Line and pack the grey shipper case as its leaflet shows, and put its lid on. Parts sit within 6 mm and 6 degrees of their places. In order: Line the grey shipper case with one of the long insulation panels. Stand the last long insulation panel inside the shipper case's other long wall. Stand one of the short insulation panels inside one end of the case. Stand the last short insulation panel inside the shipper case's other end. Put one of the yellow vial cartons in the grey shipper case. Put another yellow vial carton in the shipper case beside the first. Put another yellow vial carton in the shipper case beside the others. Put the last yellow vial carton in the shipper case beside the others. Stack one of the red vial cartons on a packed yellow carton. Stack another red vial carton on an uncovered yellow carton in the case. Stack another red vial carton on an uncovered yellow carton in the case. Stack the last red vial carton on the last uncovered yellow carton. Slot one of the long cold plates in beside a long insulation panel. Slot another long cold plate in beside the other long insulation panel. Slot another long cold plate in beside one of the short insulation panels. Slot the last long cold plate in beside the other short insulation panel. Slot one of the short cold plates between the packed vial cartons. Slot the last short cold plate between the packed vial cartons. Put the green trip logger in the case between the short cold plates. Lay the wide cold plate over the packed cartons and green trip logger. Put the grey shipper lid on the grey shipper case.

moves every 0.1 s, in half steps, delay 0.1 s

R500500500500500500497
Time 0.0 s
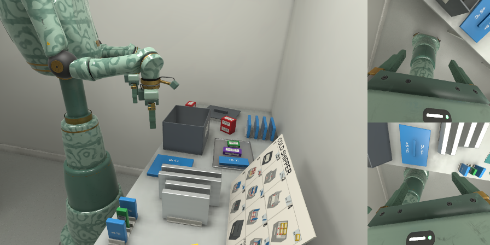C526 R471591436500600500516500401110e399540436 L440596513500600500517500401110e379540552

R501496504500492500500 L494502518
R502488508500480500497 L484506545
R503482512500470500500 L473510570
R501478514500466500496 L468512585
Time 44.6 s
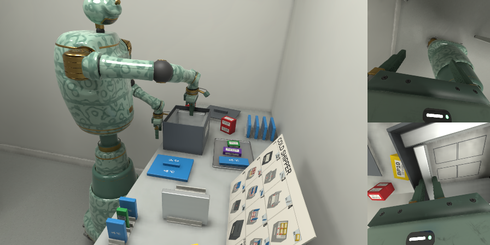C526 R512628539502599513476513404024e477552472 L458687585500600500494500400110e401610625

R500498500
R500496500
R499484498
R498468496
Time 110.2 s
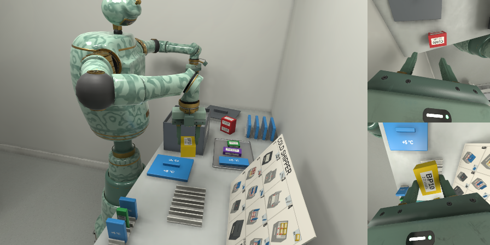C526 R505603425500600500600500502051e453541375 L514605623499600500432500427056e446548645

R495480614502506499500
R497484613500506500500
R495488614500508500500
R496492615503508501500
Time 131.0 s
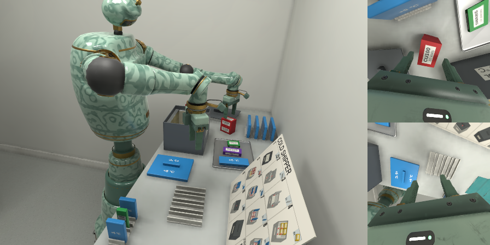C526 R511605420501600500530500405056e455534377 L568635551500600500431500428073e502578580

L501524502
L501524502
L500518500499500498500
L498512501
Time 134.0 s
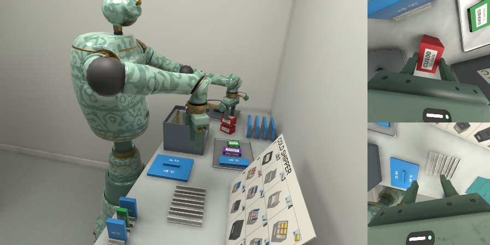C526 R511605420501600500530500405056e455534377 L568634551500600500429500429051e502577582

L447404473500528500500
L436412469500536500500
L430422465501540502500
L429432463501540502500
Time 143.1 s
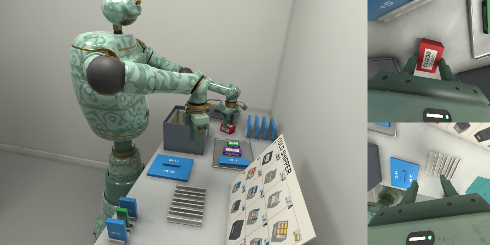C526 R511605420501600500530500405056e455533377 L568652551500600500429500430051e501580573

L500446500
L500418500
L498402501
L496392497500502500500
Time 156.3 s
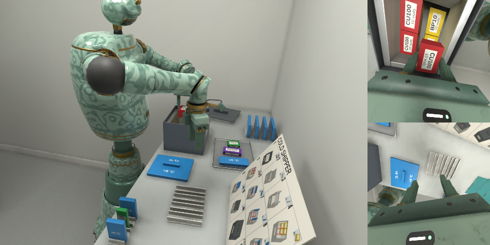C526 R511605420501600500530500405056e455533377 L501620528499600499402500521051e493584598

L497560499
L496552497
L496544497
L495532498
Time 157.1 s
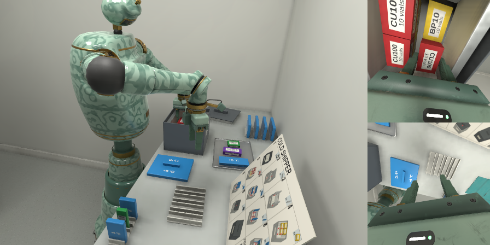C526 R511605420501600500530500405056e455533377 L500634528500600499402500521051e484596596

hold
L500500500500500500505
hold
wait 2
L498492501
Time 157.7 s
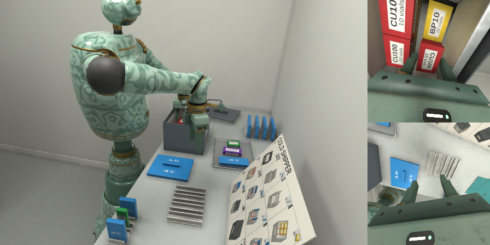C526 R511605420501600500530500405056e455533377 L500634528500600499402500521056e483596596

L498482501
L500462500e522476500
L500436500e538456501
L502418504500496500500e547434506
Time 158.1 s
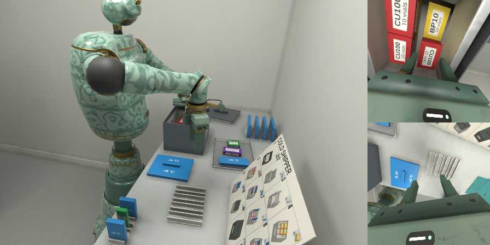C526 R511605420501600500530500405056e455534377 L500627528500600499402501521056e488591597

L501414511500490500500e546422513
L502430521501480502500e531430523
L504460531501470502500e510454531
L505482538501462502503
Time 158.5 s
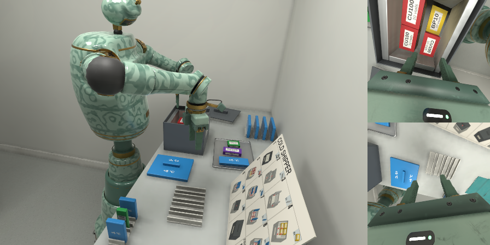C526 R511605420501600500530500405056e455533377 L501613532500600499400500507056e495578601

L506490539500460500500
L506490539500462500500
L505492538500462500500
L505492538501462502500
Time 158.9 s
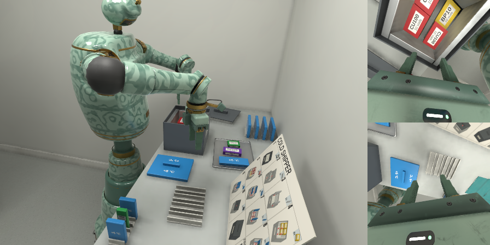C526 R511605420501600500530500405056e455534377 L502611540500600499402500479059e492573610

L504494540501462502500e480488536
L504494540500460500500
L504496540500460500500
L506496539500462500503
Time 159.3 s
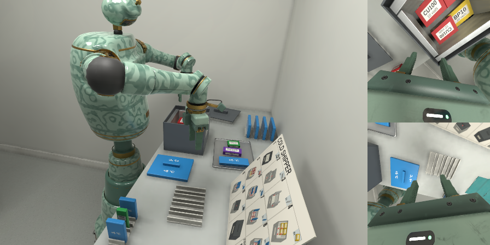C526 R511605420501600500530500405056e455534377 L503610548500600499412500452059e487570618

L505498538500462500500
L505500538500460500500
L506500539501460502500
L504502540501462502500
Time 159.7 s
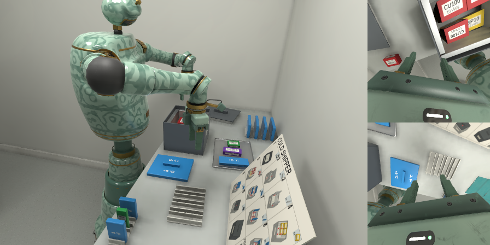C526 R511605420501600500530500405056e455534377 L504610556500600499430499429062e482567624

L504502540500462500500
L503504539500462500503e469496524
L505504538500462500500
L506506539502462499500
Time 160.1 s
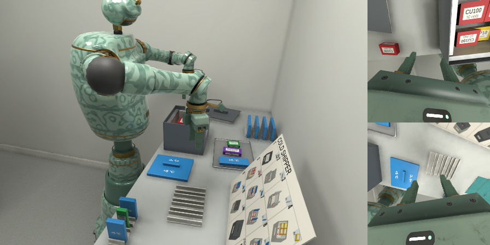C526 R511605420501600500530500405056e455533377 L505610564500600499452499412065e475565630

L506508539502462499500
L506508539500460500500
L505508538500460500500
L504510540500462500500
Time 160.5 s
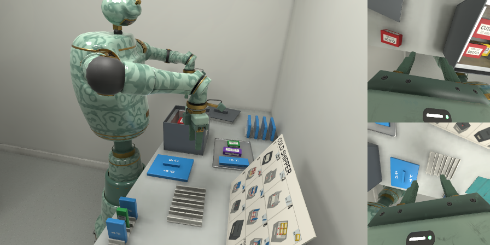C526 R511605420501600500530500405056e455534377 L506612573500600499479499402065e469562635

L504512540501462502500
L506514539500460500503
L505516538500462500500
L503516539500462500500
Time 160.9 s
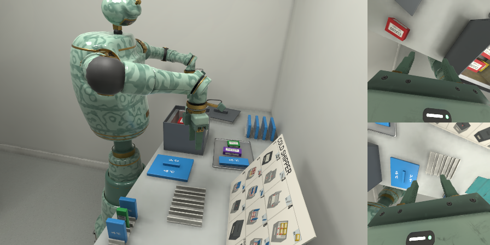C526 R511605420501600500530500405056e455534377 L508615581500600499507499400068e463560638

L503518539502462499500
L506520539502460499500
L506520539500460500500
L504522540500462500503
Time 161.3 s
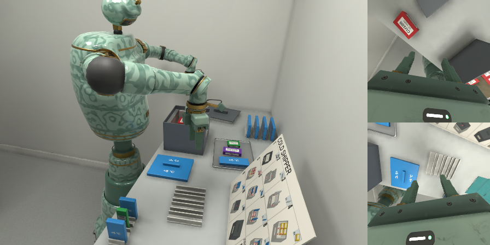C526 R511605420501600500530500405056e455534377 L509619589500600499535499406068e458558641

L503524539500462500500
L505526538500462500500
L505528538500460500500
L506530539502460499500
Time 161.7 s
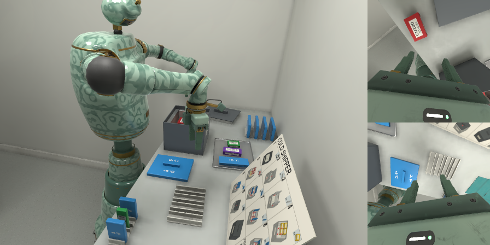C526 R511605420501600500530500405056e455534377 L510625597500600499560499420071e455557642

L504530540502462499500
L503530539500462500500
L503530539500462500500
L506534539500462500503
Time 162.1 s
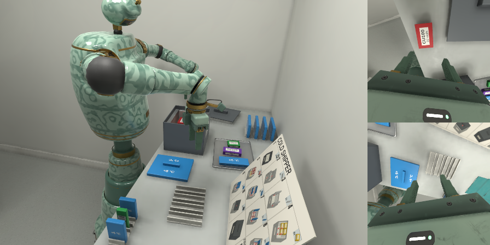C526 R511605420501600500530500405056e455534377 L511632605500600500580500440071e452557643

L506540539500462500500
L503536530502468499500
L501518515
hold
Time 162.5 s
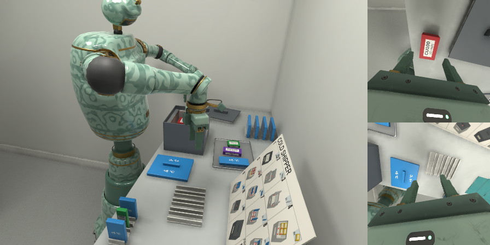C526 R511605420501600500530500405056e455534377 L512638611500600500591500458074e452558643

hold
hold
hold
hold
L500526504500494500500
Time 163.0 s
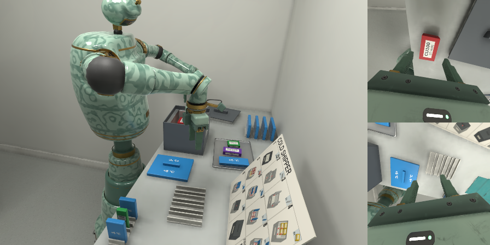C526 R511605420501600500530500405056e455533377 L512638611500600500591500458074e452558643

L501548511500490500500
L500540509500492500500
hold
hold
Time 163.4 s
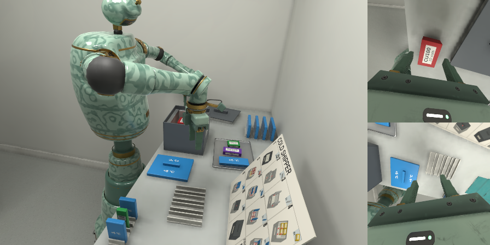C526 R511605420501600500530500405056e455534377 L512645613500600500593500462074e453561642

hold
L499510498
L499520498
L499524498500502500500
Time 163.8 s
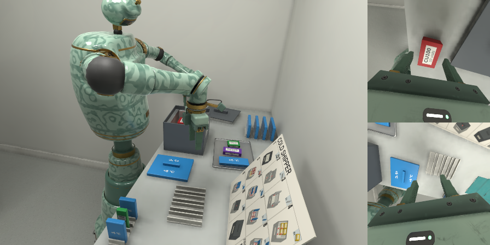C526 R511605420501600500530500405056e455533377 L512647613500600500593500462074e453562642

L499522498
L499516498
L500512500
hold
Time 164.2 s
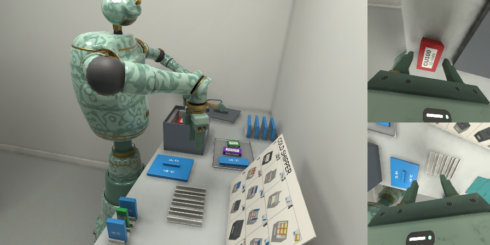C526 R511605420501600500530500405056e455533377 L512651613500600500592500462074e454564641

hold
hold
L500498500500500500497
hold
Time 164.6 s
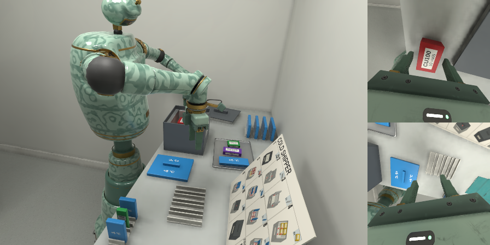C526 R511605420501600500530500405056e455533377 L512651613500600500592500462071e454564641

L500500500500500500497
hold
L497500499500500500497
hold
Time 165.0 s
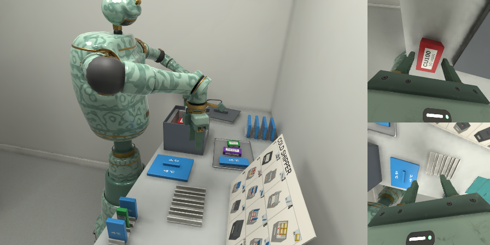C526 R511605420501600500530500405056e455533377 L512651612500600500592500462065e454564641

L500498500500500500497
L500498500
L500498500500500500497
hold
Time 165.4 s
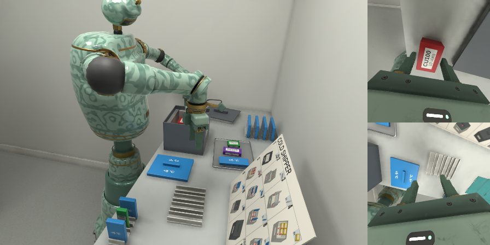C526 R511605420501600500530500405056e455533377 L512651612500600500592500462059e454564641

L500500500500500500497
hold
L500500500500500500497
hold
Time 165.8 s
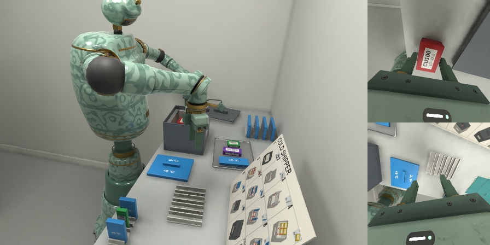C526 R511605420501600500530500405056e455533377 L512651612500600500592500462053e454564641

L498500501500500500497
hold
L498498501500500500497
hold
hold
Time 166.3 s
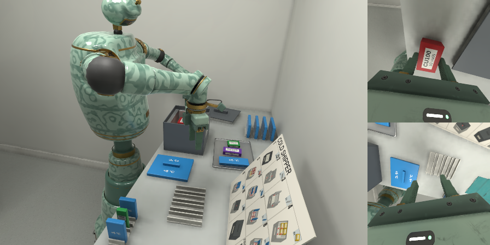C526 R511605420501600500530500405056e455534377 L512651613500600500592500462051e454564641

hold
L501474497500502500500
L499446494500506500500
L497430479499516498500
L494426465499528498500
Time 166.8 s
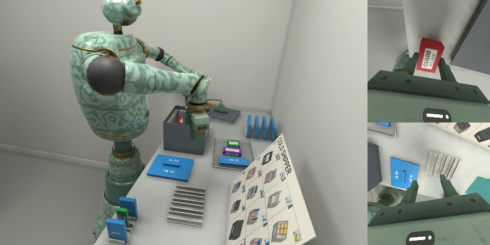C526 R511605420501600500530500405056e455533377 L512642611501600500590499457051e453560642

L493438454498536501500
L494452452499540503500
L494460452501540502500
L493462453500540500500
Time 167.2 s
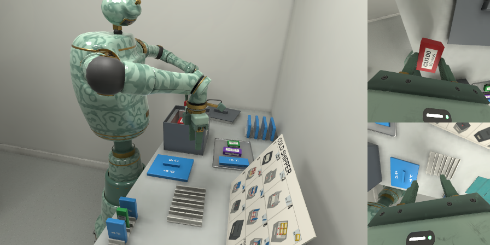C526 R511605420501600500530500405056e455533377 L510631601500600500575500434051e454558642

L492460451500540500500
L492460451498538501500
L494460452498538501500
L493464452500538500500
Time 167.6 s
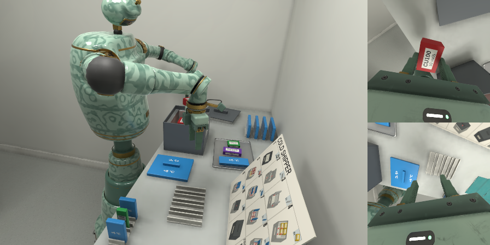C526 R511605420501600500530500405056e455533377 L509623591500600500553500415051e457559641

L493464452500540500500
L493466452500540500500
L492466451500540500500
L492470451501538502500
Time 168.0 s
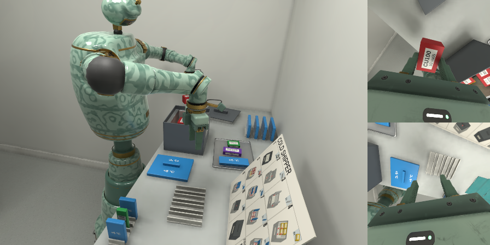C526 R511605420501600500530500405056e455533377 L507616581501600500526500404051e463561638

L493470452499540503500
L493472452498540501500
L493474453500538500500
L492478451500538500500
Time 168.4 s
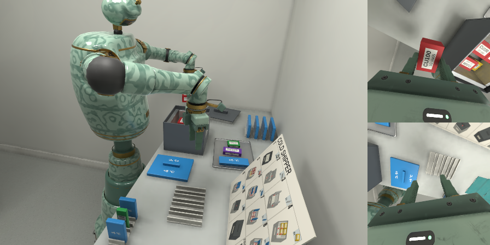C526 R511605420501600500530500405056e455533377 L506610571500600500498500400051e471562634

L493478450500540500500
L493480452500538500500
L493482452498538501500
L493484452498540501500
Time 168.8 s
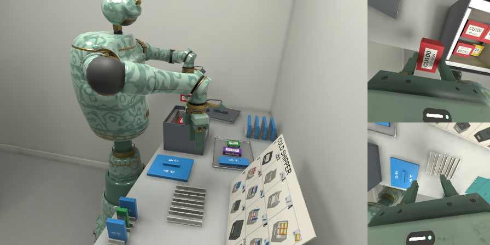C526 R511605420501600500530500405056e455533377 L504606561500600500470500405051e480563627

L493484452500540500500
L492486451500538500500
L492486451500538500500
L493490452498538501500
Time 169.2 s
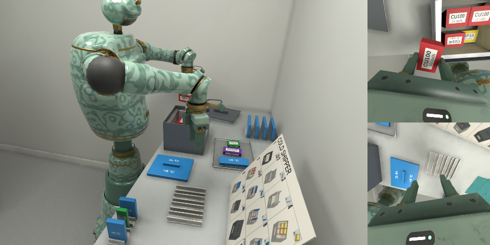C526 R511605420501600500530500405056e455533377 L503603550500600500444500417051e488563619

L493490452498540501500
L491492453500540500500e531510454
L493492452500540500500
L493494452500538500500
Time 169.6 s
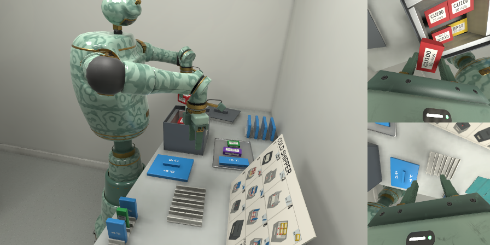C526 R511605420501600500530500405056e455533377 L501602540500600500422500437051e495564610

L493496452499538498500
L491498453499540498500
L491498453498540501500
L493498452498538501500e518516449
